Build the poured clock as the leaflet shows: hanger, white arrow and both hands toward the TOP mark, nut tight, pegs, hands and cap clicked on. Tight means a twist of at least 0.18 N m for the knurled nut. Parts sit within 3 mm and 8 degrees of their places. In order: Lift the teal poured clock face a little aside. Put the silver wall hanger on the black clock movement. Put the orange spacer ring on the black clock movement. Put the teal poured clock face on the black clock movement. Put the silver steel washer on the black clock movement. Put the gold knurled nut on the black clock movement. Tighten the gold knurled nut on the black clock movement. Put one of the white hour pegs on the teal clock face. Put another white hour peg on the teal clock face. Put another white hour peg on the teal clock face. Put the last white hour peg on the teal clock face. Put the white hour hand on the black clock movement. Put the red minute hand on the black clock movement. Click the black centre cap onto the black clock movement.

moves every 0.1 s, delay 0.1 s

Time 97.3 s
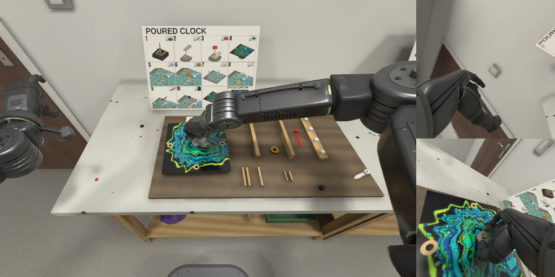C550 R492612342501600500423501563012t514522591i514555592m505538553r491536547l482535543e580545310 L399570345472557577520582446045t513500602i513421603m505463562r492466555l482467551e372555238 E500550

R501505499498500502500
R501506500495500504500
R501499499500500500500
hold
hold
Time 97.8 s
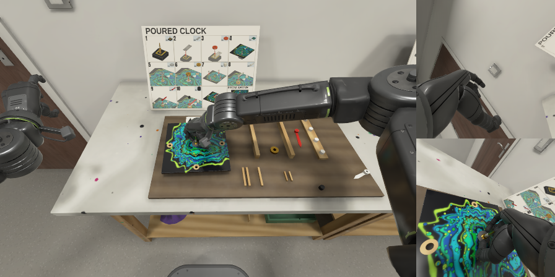C550 R492613342499600498423501563012t514522591i514555592m505538553r491536547l482535543e580546309 L399571345472557577520582446045t513500602i513421603m505463562r492466555l482467551e372555238 E500550

hold
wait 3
R500499500
R500498500
R500499500
R500500500t502506497i501493498
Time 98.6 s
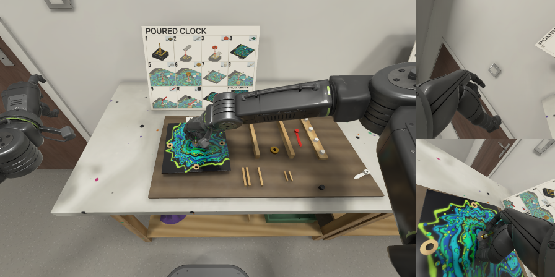C550 R492612342500600499423501563012t514522591i514555592m505538553r491536547l482535543e580545310 L399570345472557577520582446045t513500602i513421603m505463562r492466555l482467551e372555238 E500550

R500501500
R501502500
R501499499
hold
R500498499
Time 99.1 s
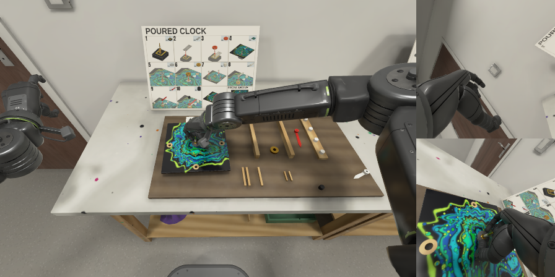C550 R492612342500600499423501563012t515522591i514555593m505538553r491536547l482535543e579546310 L399570345472557577520582446045t513500602i513421603m505463562r492466555l482467551e372555238 E500550

hold
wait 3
R501500500
hold
R501501499
R500501499
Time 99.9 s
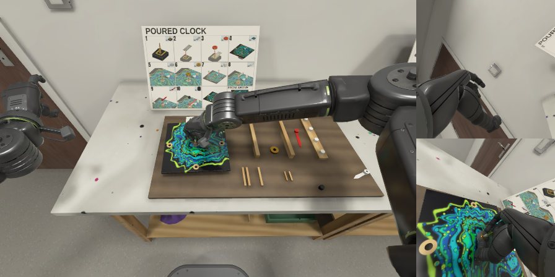C550 R492612342500600499423501563012t515522591i514555593m505538553r491536547l482535543e579546310 L399570345472557577520582446045t513500602i513421603m505463562r492466555l482467551e372555238 E500550

R500502499
hold
hold
hold
R500501499t499506497i501493496
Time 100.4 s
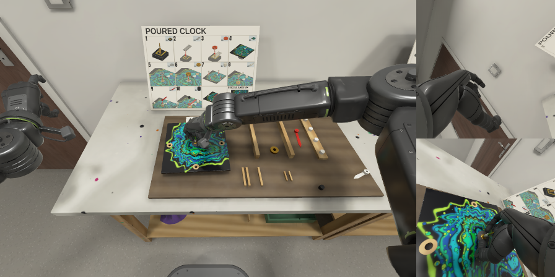C550 R491613342500600499423501563012t515522591i514555593m505538553r491536547l482535543e579546310 L399570345472557577520582446045t513500602i513421603m505463562r492466555l482467551e372555238 E500550

hold
hold
hold
hold
hold
R501501499
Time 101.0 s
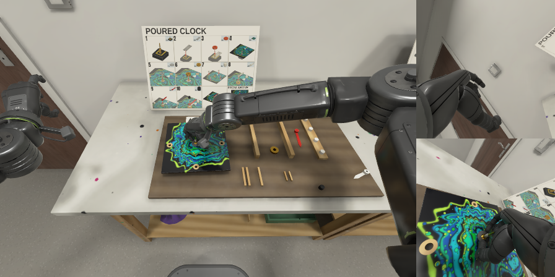C550 R491613342500600499423501563012t514522591i514555592m505538553r491536547l482535543e579546310 L399570345472557577520582446045t513500602i513421603m505463562r492466555l482467551e372555238 E500550

hold
hold
hold
hold
hold
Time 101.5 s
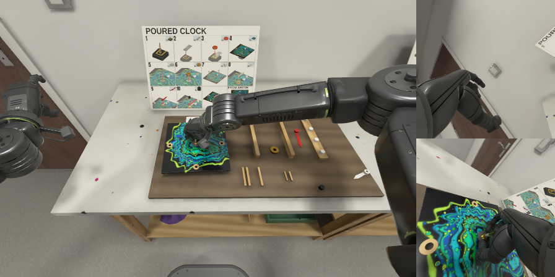C550 R492613342500600499423501563012t514522591i514555592m505538553r491536547l482535543e579546310 L399570345472557577520582446045t513500602i513421603m505463562r492466555l482467551e372555238 E500550

R501501499
hold
R501501499
R501501499
R501501499
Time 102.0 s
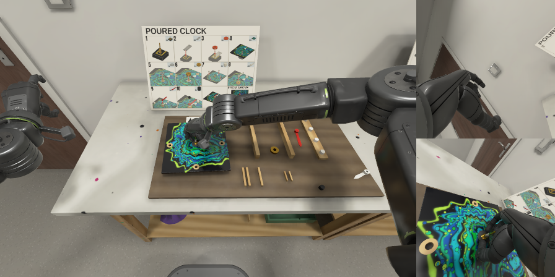C550 R492614342500600499423501563012t514522591i514555592m505538553r491536547l482535543e579547310 L399570345472557577520582446045t513500602i513421603m505463562r492466555l482467551e372555238 E500550

hold
R501501499
hold
R501501499
hold
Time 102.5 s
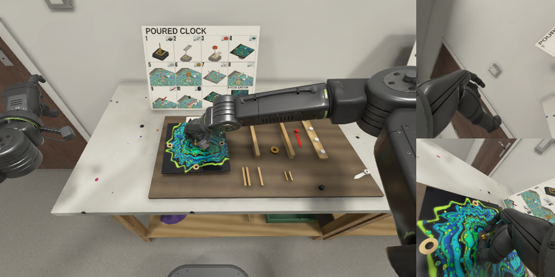C550 R492614342500600499423501563011t514522591i514555592m505538553r491536547l482535543e579547310 L399570345472557577520582446045t513500602i513421603m505463562r492466555l482467551e372555238 E500550

hold
hold
R501499499
hold
hold
R501498498
